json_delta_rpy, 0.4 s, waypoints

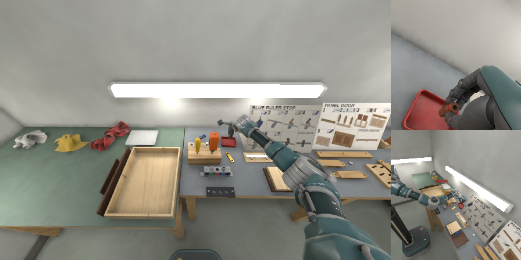R 718 -230 83, 0 0 -100, 99 -17 0, 9, tips 15 33 124, 24 56 126, 5 56 125, -10 43 55, -22 42 50. Base. Head 0 45. Camera 137 -4 712, 70 0 -71, 0 -100 0

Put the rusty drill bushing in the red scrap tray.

{"arm": {"position": {"x": -0.7, "y": 0.9, "z": -3.8}, "rotation": {"roll": -0.1, "pitch": -0.2, "yaw": 0.0}, "grip": 0.00, "thumb": {"thumb_x": 2.0, "thumb_y": 15.5, "thumb_z": -5.0}, "index": {"index_x": -2.4, "index_y": -9.9, "index_z": -3.7}, "middle": {"middle_x": 0.0, "middle_y": -6.7, "middle_z": -2.9}, "ring": {"ring_x": -0.2, "ring_y": -0.3, "ring_z": 0.0}, "little": {"little_x": 0.9, "little_y": -1.4, "little_z": 1.1}}, "base": {"forward": -0.1, "left": 0.0, "turn_left": 0.0}}
